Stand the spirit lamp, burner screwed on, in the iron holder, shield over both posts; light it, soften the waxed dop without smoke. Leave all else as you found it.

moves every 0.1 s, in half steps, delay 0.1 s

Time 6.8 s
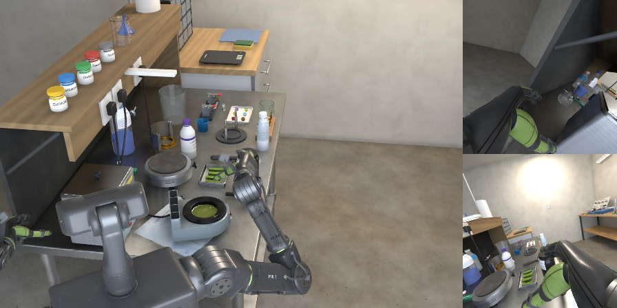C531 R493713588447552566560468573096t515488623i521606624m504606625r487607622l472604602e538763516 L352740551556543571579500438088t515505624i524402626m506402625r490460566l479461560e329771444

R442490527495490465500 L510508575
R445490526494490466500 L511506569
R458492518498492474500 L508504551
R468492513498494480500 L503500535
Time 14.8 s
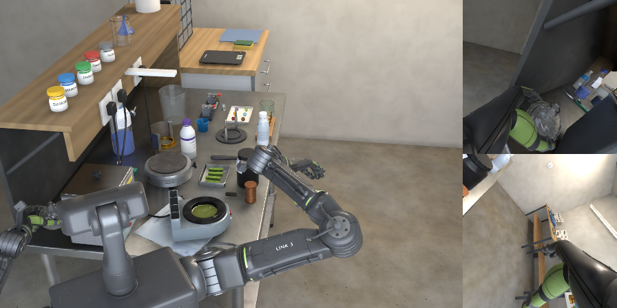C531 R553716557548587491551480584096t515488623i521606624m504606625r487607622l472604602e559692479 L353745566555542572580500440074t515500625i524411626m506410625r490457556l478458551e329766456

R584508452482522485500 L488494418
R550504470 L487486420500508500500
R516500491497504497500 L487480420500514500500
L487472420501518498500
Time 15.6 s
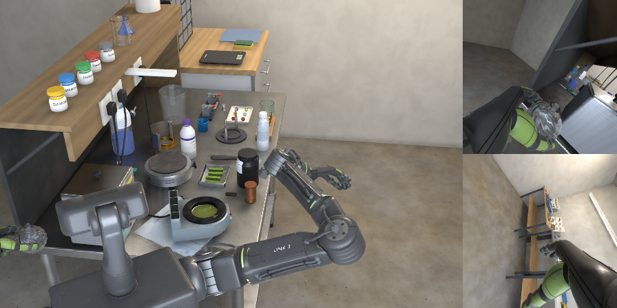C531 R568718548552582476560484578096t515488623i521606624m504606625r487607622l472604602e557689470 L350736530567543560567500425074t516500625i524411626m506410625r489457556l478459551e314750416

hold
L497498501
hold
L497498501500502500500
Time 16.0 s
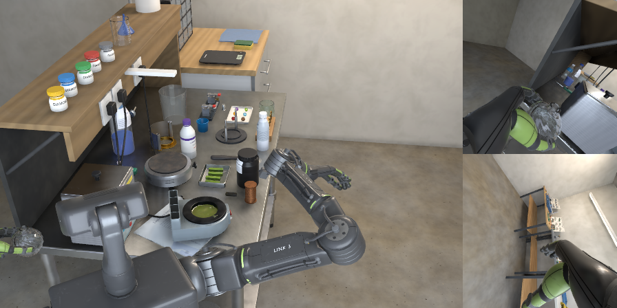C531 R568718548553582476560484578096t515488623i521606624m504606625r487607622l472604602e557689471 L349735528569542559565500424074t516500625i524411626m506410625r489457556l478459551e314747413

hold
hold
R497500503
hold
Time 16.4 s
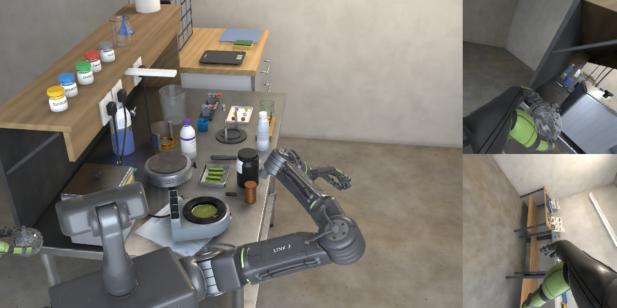C531 R568718548553582476560484578096t515488623i521606624m504606625r487607622l472604602e557689471 L349735527569543559565501424074t516500625i524411626m506410625r489457556l478459551e314747413

hold
R499498502
hold
R499494502 L498494499
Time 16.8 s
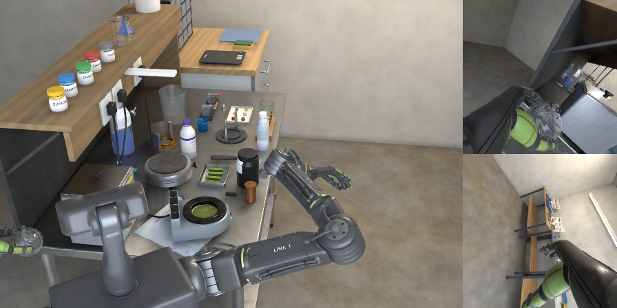C531 R568718548553582476560484578096t515488623i521606624m504606625r487607622l472604602e557689471 L349735527569542559565500424074t516500625i524411626m506410625r489457556l478459551e314747413

R497482501e499484502 L498482499e500482500
R497464501e499468502 L499466502e500466500
R497450501e499456502 L499452502e499454502
R499446502e499454502 L497448501e499454504
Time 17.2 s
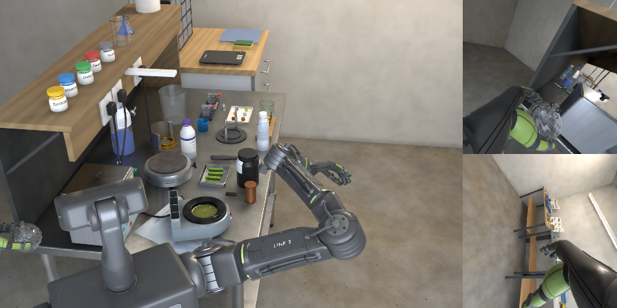C531 R568713548553582476560484578096t515488623i521606624m504606625r487607622l472604602e557685471 L349730527569542559565501424074t516500625i524411626m506410625r489457556l478459551e314743413

R500452500e500456500 L497452501e499456502
R498458499e500458500 L497458501t502458494e500456500
R497468501e500460500 L498468499e501460496
R499482502e500474500 L498484499e502476494
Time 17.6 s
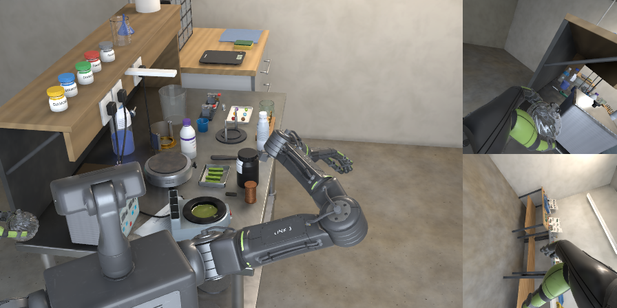C531 R567703548552582476560484578096t515488623i521606624m504606625r487607622l472604602e557676471 L349720527569542559565500424074t516500625i524411626m506410625r489457556l478459551e313733414

Le501492496
hold
R498498499
hold
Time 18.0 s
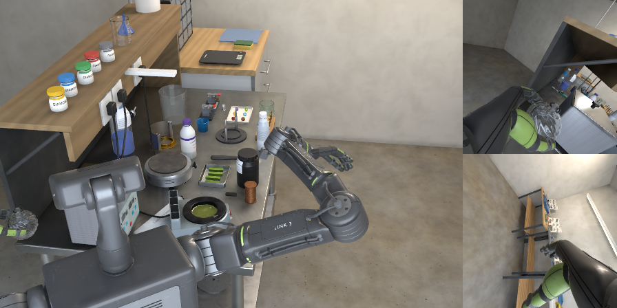C531 R568702548553582476560484578096t515488623i521606624m504606625r487607622l472604602e557673471 L349719527569542559565500424074t515500624i524411626m506410625r489457556l478459551e314730413

hold
B498497503
B493492510
B488485518
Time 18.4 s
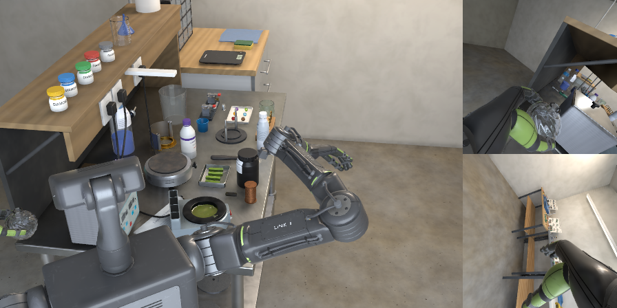C531 R567701550553582477559484579096t515488623i521606624m504606625r487607622l472604602e559673472 L349719526568542559565500424074t515500624i524411626m506410625r489457556l478459551e316730411

B483478526
L506494500 B478472533
B474465540
B471460545
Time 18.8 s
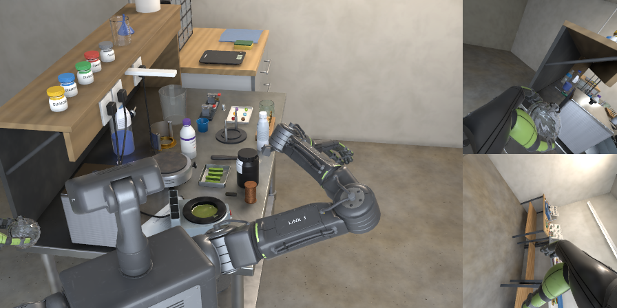C531 R571702557555582481553484583096t515488623i521606624m504606625r487607622l472604602e566673478 L355719517564542565571500430074t515500624i524411626m506410625r489457556l478459551e328730401

B467456551
B464452556
Lt504458495m499522496 B462447560
B461445563
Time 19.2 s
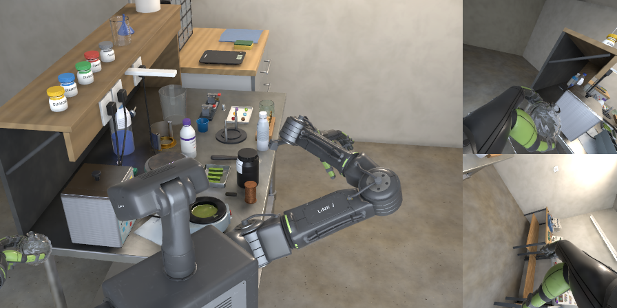C531 R576701573557582490539484591096t515488623i521606624m504606625r487607622l472604602e583673493 L369719499553542574581500442074t515500624i524411626m506410625r489457556l478459551e358730382

B459442566
B458441567
B458441567
B459443566
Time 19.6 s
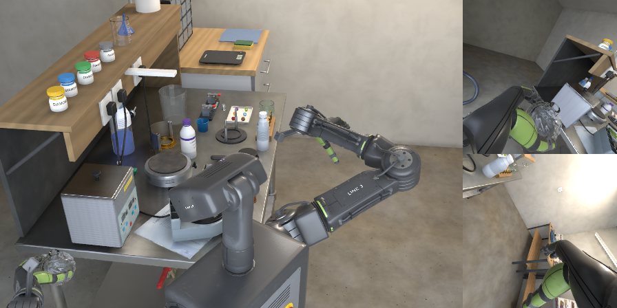C531 R579702596558582503518484597096t515488623i521606624m504606625r487607622l472604602e604673523 L393719479535542584592501461074t516500624i523411626m505411625r489457556l478459551e413730361

B459444564
B461446561
B463448559
Lt502458495 B465453555
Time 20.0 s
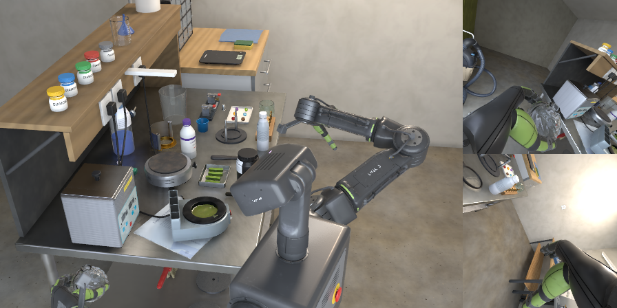C531 R577702614556582512502484599096t515488623i521606624m504606625r487607622l472604602e613673543 L413719468521542588597501477074t516500624i523411626m505411625r489457556l478459551e447731355

L497500501 B468458549
B472462543
B476468537
B480474531
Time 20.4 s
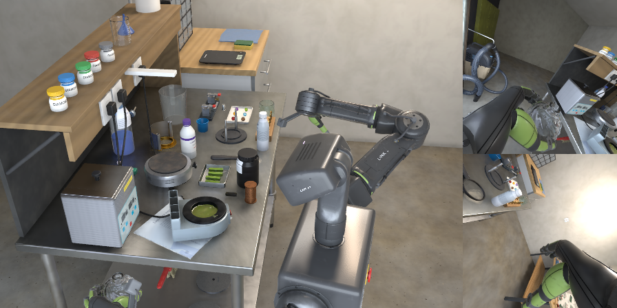C531 R574702629554582520488484598096t515488623i521606624m504606625r487607622l472604602e620673564 L432719461508542590600501491074t516500624i523411626m505411625r489457556l478459551e483731354

B485481523
B490487515
B495494507
B498497503
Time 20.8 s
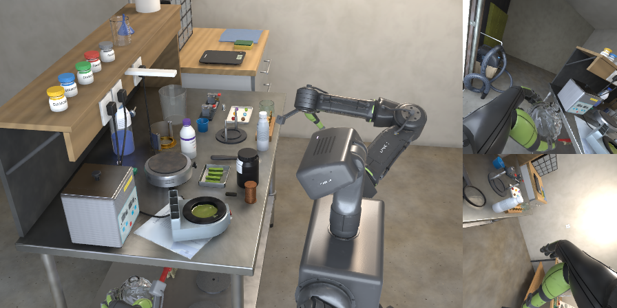C531 R571702635553582523482484597096t515488623i521606624m504606625r487607622l472604602e621673575 L441719459503543590600501497074t516500624i523411626m505411625r489457556l478459551e501731356

Lt501458495m501521496 B497496504
B494493508
L503496503500500500500 B491488513
B488484517
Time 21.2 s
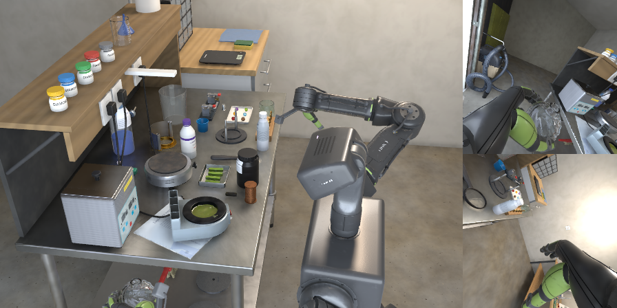C531 R570701637552582525480484597096t515488623i521606624m504606625r487607622l472604602e622673579 L443719458501542591600500499074t514500624i524411626m506410625r489457556l478459551e507731357

B484480521
B482477525
B479473529
B477469533
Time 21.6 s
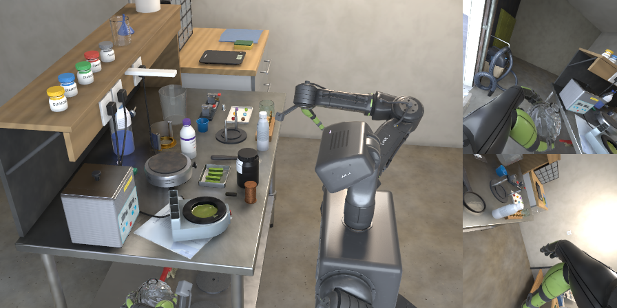C531 R568702644551582528474484595096t515488623i521606624m504606625r487607622l472604602e624673587 L453719457495542590600500505074t514500624i524411626m506410625r489457556l478459551e520731359

B475466536
B472463540
B470460544
Lt504458495 B468456546
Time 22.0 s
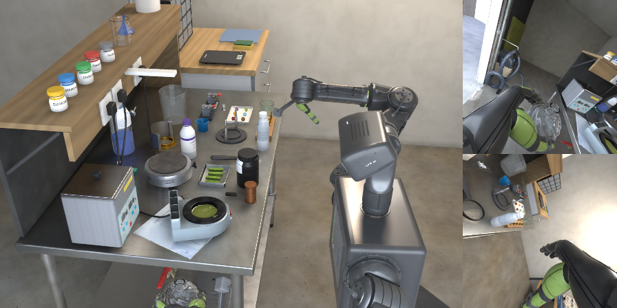C531 R563702655547582533464484592096t515488623i521606624m504606625r487607622l472604602e625673604 L469719457485542589599500517074t514500624i524411626m506410625r489457556l478459551e546731367

B466454548
B464451552
B463448555
B462446556
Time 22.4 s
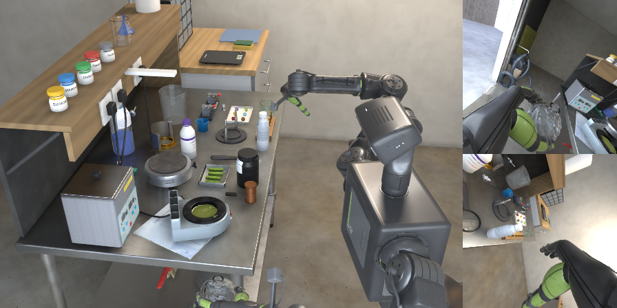C531 R553701671541582541448484584096t515488623i521606624m504606625r487607622l472604602e622673634 L495719460470542586594500533074t514500624i524411626m506410625r489457556l478459551e589731386

B460445558
B459443560
B458441562
B458440563
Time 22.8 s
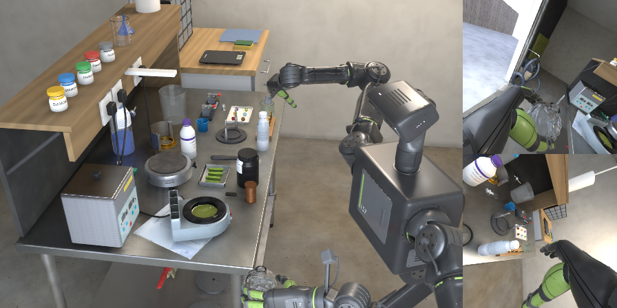C531 R542701684534582546436484575096t515488623i521606624m504606625r487607622l472604602e617673655 L517719467457542580588500547074t514500624i524411626m506410625r489457556l478459551e616731405

B457439565
B456439564
Lt505458495 B455438565
B456437566
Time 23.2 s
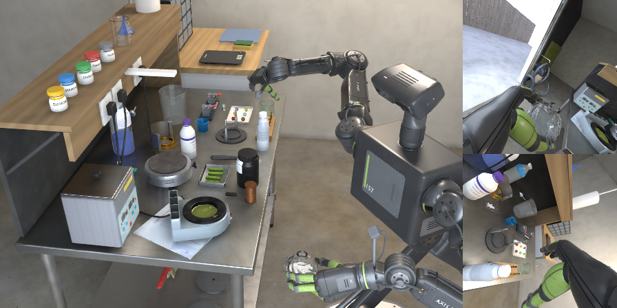C531 R525702698525582552423484562096t515488623i521606624m504606625r487607622l472604602e604673683 L542719479443542570577500563074t514500624i524411626m506410625r489457556l478459551e652731437

B457438565
B456438565
B456439565
B457439564
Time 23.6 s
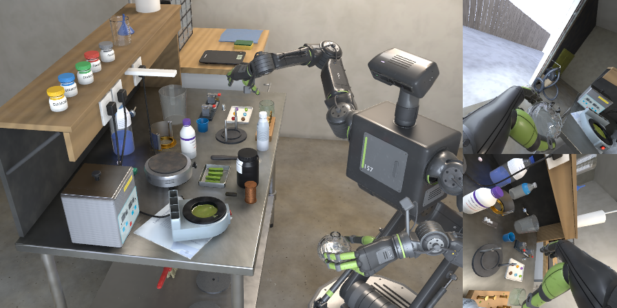C531 R503702709513582556411484543096t515488623i521606624m504606625r487607622l472604602e581673715 L568719499429542556562500579074t516500624i524411626m506411625r489457556l478459551e687731488

B458441562
B459442560
B459444559
B461446557
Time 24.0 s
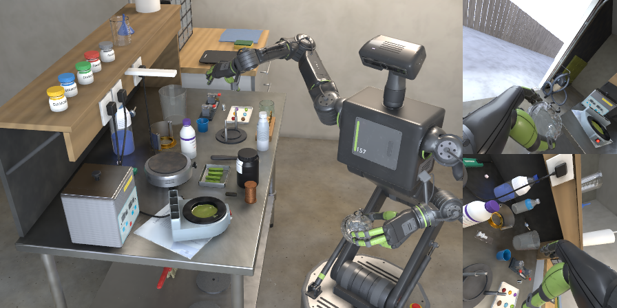C531 R486702715504582557406484529096t515488623i521606624m504606625r487607622l472604602e565673730 L583719518421542544548500588074t516500624i524411626m506411625r489457556l478459551e701731520

B462448555
Lt502458495 B464451552
B466453550
B468456547
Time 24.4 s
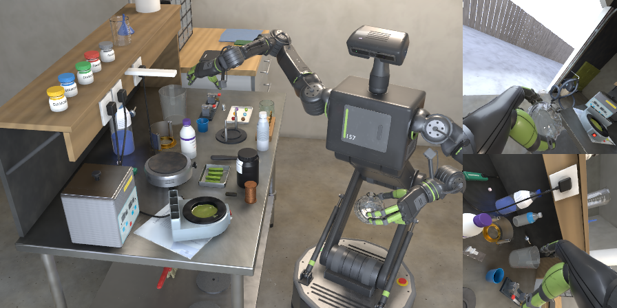C531 R466702717493582557402484511096t515488623i521606624m504606625r487607622l472604602e538673748 L597719541414542529532500595074t516500624i524411626m506411625r489457556l478459551e713731569

B469459544
B472462540
B474465537
B476469533
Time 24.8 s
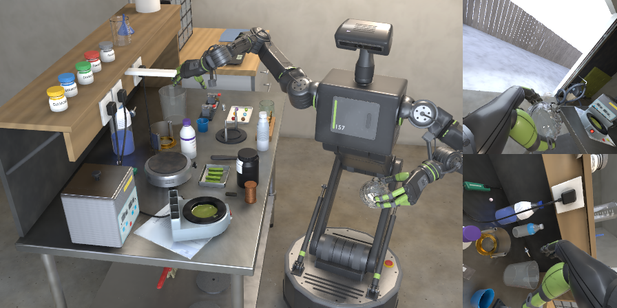C531 R452702717486582556401484499096t515488623i521606624m504606625r487607622l472604602e520673756 L604719558411542518520500598074t516500624i524411626m506411625r489457556l478459551e716731600

B479472530
B482476526
B484479522
B487483518
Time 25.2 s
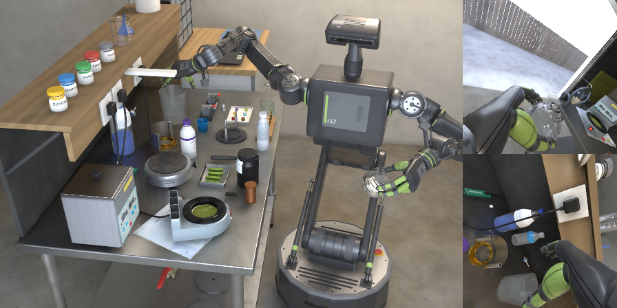C531 R444702715482582555402484492096t515488623i521606624m504606625r487607622l472604602e510673759 L607719568410542511513500599074t516500624i524411626m506411625r489457556l478459551e716731616

B490487514
B493491510
B496495506
hold
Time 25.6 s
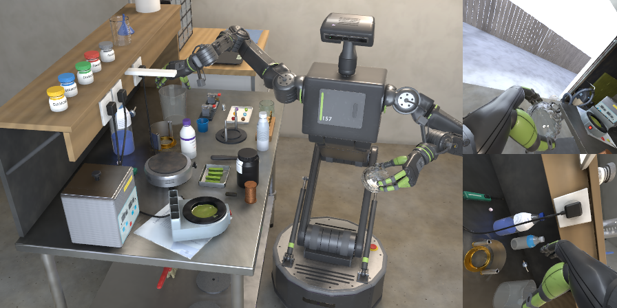C531 R440702715480582554402484488096t515488623i521606624m504606625r487607622l472604602e503673761 L608719574410542508509500600074t516500624i524411626m506411625r489457556l478459551e715731628

hold
hold
hold
hold
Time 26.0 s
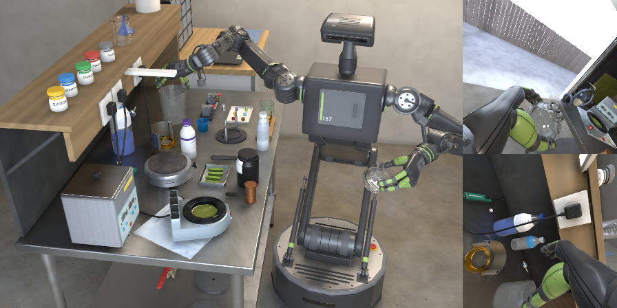C531 R440702714480582554402484488096t515488623i521606624m504606625r487607622l472604602e502673761 L608719573410542508509500600074t516500624i524411626m506411625r489457556l478459551e715731629

hold
Ri498500500m500487500r500495501
Ri496500500m500461491r500472499l501485506
Ri495500500m501444468r501441477l505454502
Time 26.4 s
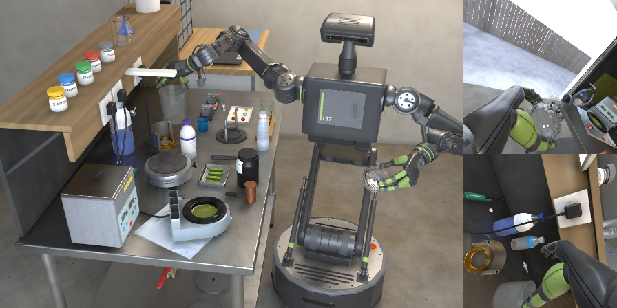C531 R440702714480582554402484488096t515488623i520606624m504597625r488602622l472604603e503673761 L608719573410542508509500600074t516500624i524411626m506411625r489457556l478459551e715731629

Rm502456454r502443452l507438477 Lt501458495
Ri498500500m502480462r504470449l505456453
Rl502485461
Rl500500480
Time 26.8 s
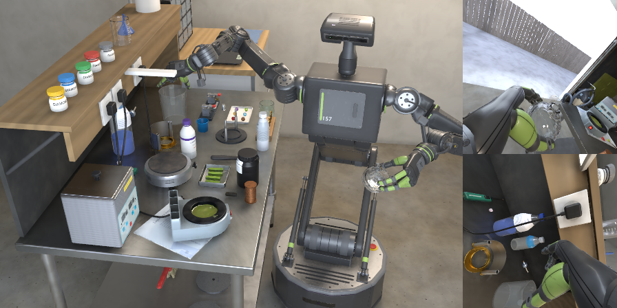C531 R440702714480582554402484488072t515488623i515605624m506544577r490540571l478537571e503673761 L608719573410542508509500600074t514500624i524411626m506410625r489457556l478459551e715731629

Rm500500498
R492508506502502501500t500509501i500491501r500500499l501500497
R471530522506508500500t500512502i500489502
R452550535511514499500t500514501i500486501
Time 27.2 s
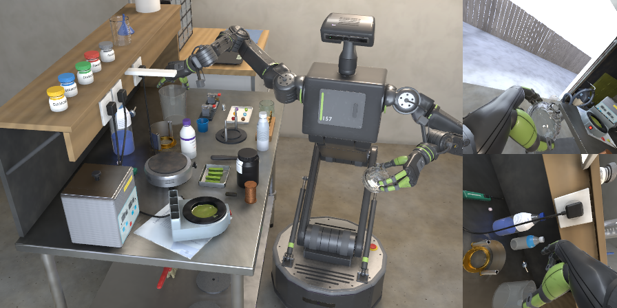C531 R438704717481581556402484490060t515496624i515597625m506544574r490540566l479539560e502673761 L608719573410542508509500600074t514500624i524411626m506410625r489457556l478459551e715731629

R443558538511514499500t500512500i500487500 Lt504458495
R439558536508514501500t500510500i500489500
R437556536508512503500t500511500i500489500
R440552535507508504500t500503500i500497500
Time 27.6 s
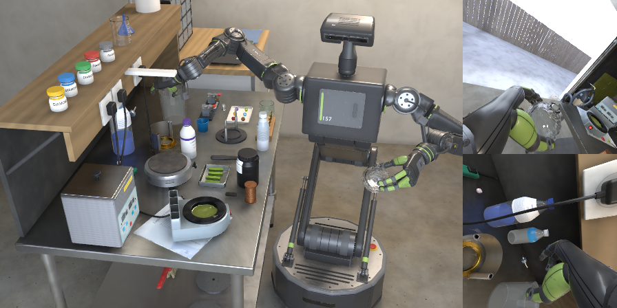C531 R425717725488577563401485499038t515510625i515582626m506544574r490540566l479539559e498674758 L608719573410542508509500600074t514500624i524411626m506410625r489457556l478459551e715731629

R444544536503506503500t501515498i501485498m500500498r500500498l500500498
R449538540503504503500t500502500i500497500m500499500r499500500l501500500
R454534543503504503500t499502500m500500501r500500501l500500501
R457528547l500500501
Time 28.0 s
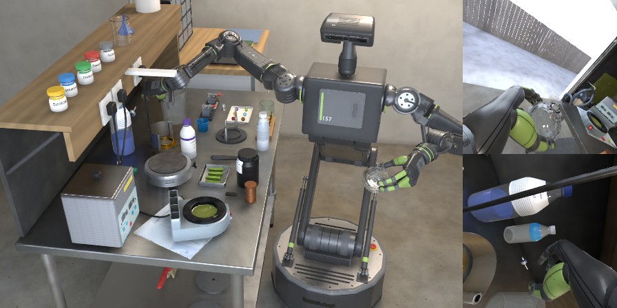C531 R415725733489575566401483503026t516517624i516574625m506543574r490540565l479539559e495676756 L608719573410542508509500600074t514500624i524411626m506410625r489457556l478459551e715731629

R458526549501502503500
R460526550504502501500
R460526550504504501500
R460528550504504501500 Lt505458495
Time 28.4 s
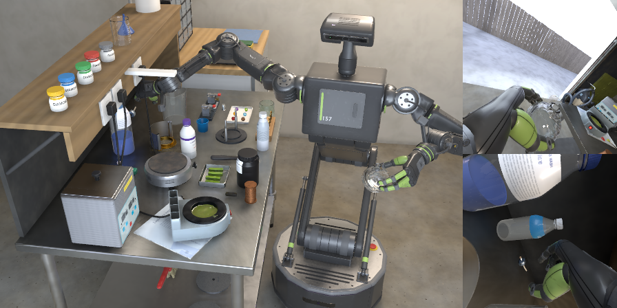C531 R406731744490573567402483505029t515517624i515577626m506544574r490540566l479539560e493678756 L608719574410542508509500600074t514500624i524411626m506410625r489457556l478459551e715731629

R462528550504504501500
R463526547506504500500
R464526545506506500500
R466526539506506500500
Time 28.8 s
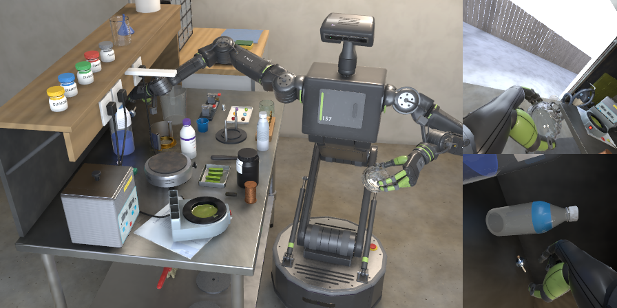C531 R397738755493571570402483508029t515517624i515577626m506544575r490540566l479539560e490681753 L608719574410542508509500600074t516500624i524411626m506411625r489457556l478459551e715731629

R467524535506504500500
R468522533506504500500
R468522533506506500500
R468524532506506500500
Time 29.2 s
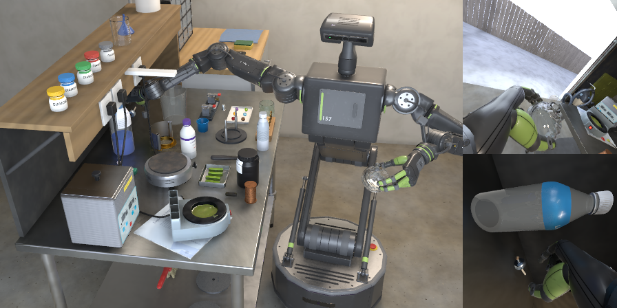C531 R390743764497568573402483511029t515517624i515577626m506544575r490540566l479539560e485686748 L608719574410542508509500600074t516500624i524411626m506411625r489457556l478459551e715731629

R468526532506504500500
R468526532506504500500 Lt502458495m500521497
R468524532506506500500
R473518525
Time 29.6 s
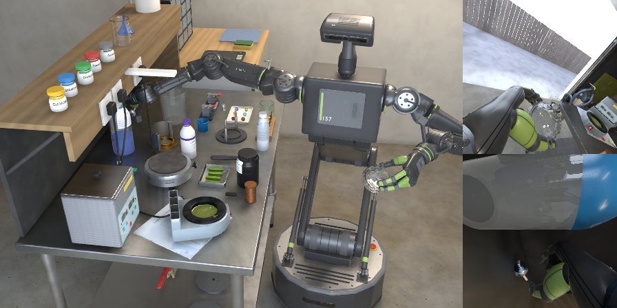C531 R383749771500565576402483514029t515517624i515577626m506544575r490540566l479539560e479693741 L608719574410542508509500600074t516500624i524411626m506411625r489457556l478459551e715731629

R485508512504502501500
hold
hold
hold
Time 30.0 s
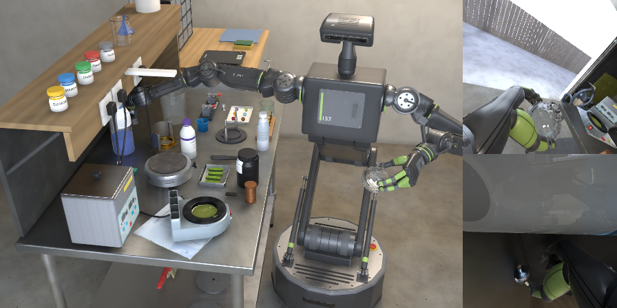C531 R380751774501563578403483516029t515517624i515577626m506544575r490540566l479539560e476699735 L608719573410542508509500600074t516500624i524411626m506410626r489457556l478459551e715731629

hold
R508514503
R515530507
R513534506
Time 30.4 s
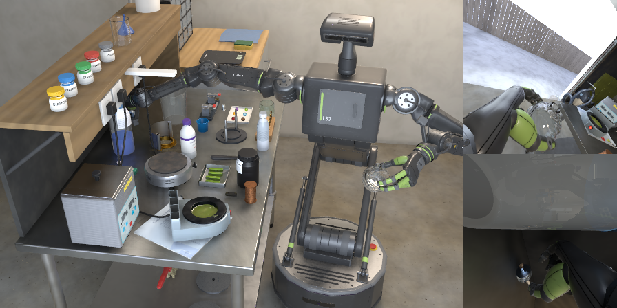C531 R381754775501563578403482516029t515517624i515577626m506544575r490540566l479539560e476699735 L608719573410542508509500600074t516500624i524411626m506410626r489457556l478459551e715731629

R506526502
R501514498
hold
R503498499
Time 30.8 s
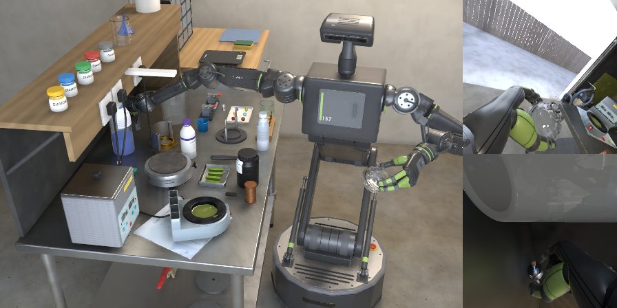C531 R382759775501563578403482516029t515517624i515577626m506544575r490540566l479539560e475700733 L608719573410542508509500600074t516500624i524411626m506410626r489457556l478459551e715731629

hold
R503498499
R503502499
R503508497
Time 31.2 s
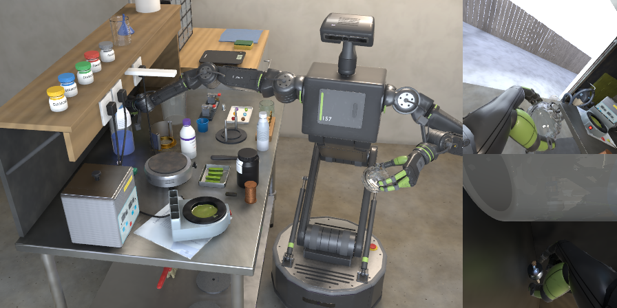C531 R382759776501563578403482516029t515517624i515577626m506544575r490540566l479539560e475700733 L608719573410542508509500600074t516500624i524411626m506410626r489457556l478459551e715731629

hold
hold
Lt501459495
hold
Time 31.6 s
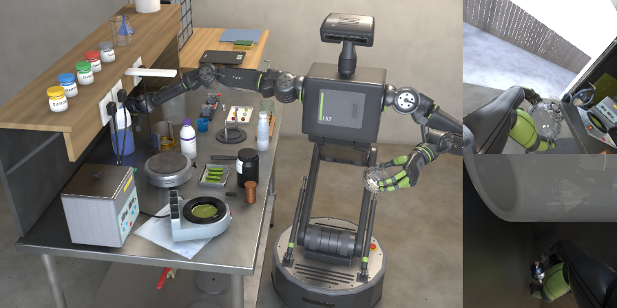C531 R382760775501563578403483516029t514517624i515577626m506544575r490540566l479539560e475701733 L608719573410542508509500600074t515500624i524411626m506410626r489457556l478459551e715731629

Rt501506500i500495500
hold
Rt501506500i500495500
Rt500505500i499494500
